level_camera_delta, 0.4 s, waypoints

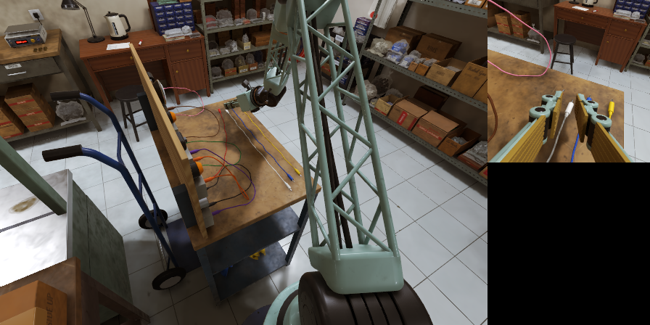R -72 667 1056, -56 55 61, 74 0 68, 24. Camera 1585, 0 73 69, 100 0 0

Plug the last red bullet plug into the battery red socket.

R458524509506528504500
